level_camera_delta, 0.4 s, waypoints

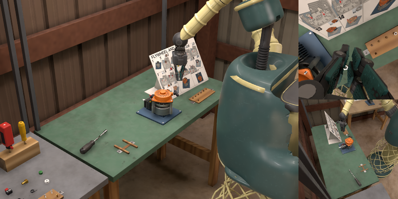R 181 1110 2183, 1 100 0, 100 -1 6, 9. Base. Camera 1279, 0 50 86, 100 0 0

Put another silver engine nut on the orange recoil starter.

R420500437499492501491 B500500500
